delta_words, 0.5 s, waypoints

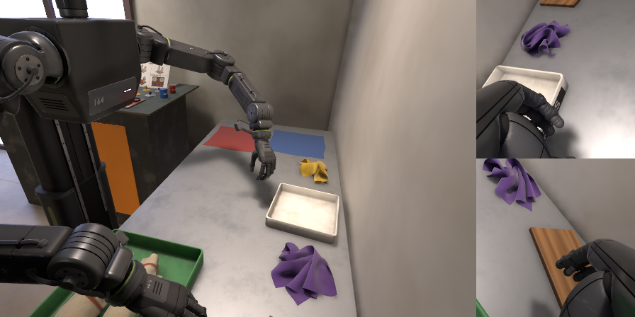R -101 472 274, 3 100 1, 100 -3 2, 81, tips 13 -10 103, 18 89 104, 3 89 105, -11 90 102, -23 87 86. L 72 470 769, -25 96 7, -48 -19 85, 32, tips 13 -17 104, 18 -61 105, 3 -62 105, -10 -62 102, -23 -64 92. Base. Camera 1383, 1 48 88, 100 -3 0

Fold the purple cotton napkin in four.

R right 8 away 8 ccw 2 close 18t500516501i500489501m500489500r500489500l500491505 L right 0 open 1t500501500i500499500m500500500r500500500l499500500 B500500500
